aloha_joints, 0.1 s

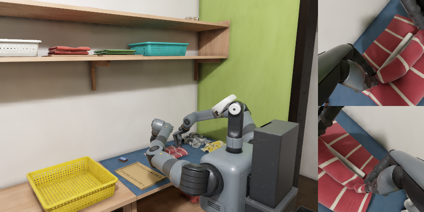R joints -63 145 47 74 -59 41 -165, 644 -315 56, -8 1 -100, 100 -6 -8, 0, tips 15 38 125, 24 51 125, 6 51 125, -13 48 121. L joints 87 6 -57 51 60 -73 35, 681 -152 54, -14 3 -99, -90 42 14, 0, tips 17 -37 124, 24 -52 125, 6 -50 126, -13 -48 121. Torso joints 465. Base. Camera -389 834 663, 72 -67 -20, -69 -73 -2
[1.513, 0.110, -1.001, 0.890, 1.049, -1.279, 0.610, 0.00, 0.017, -0.037, 0.124, 0.024, -0.052, 0.125, 0.006, -0.050, 0.126, -0.013, -0.048, 0.121, -1.097, 2.523, 0.823, 1.283, -1.026, 0.715, -2.875, 0.00, 0.015, 0.038, 0.125, 0.024, 0.051, 0.125, 0.006, 0.051, 0.125, -0.013, 0.048, 0.121, 0.465, 0.000, 0.000, 0.000]

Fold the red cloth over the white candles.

[1.505, 0.111, -1.007, 0.888, 1.030, -1.251, 0.612, 0.00, 0.018, -0.054, 0.119, 0.023, -0.041, 0.121, 0.006, -0.043, 0.122, -0.013, -0.048, 0.121, -1.079, 2.516, 0.797, 1.319, -1.086, 0.635, -2.810, 0.00, 0.018, 0.056, 0.119, 0.023, 0.041, 0.121, 0.006, 0.046, 0.123, -0.013, 0.048, 0.121, 0.465, 0.000, 0.000, 0.000]
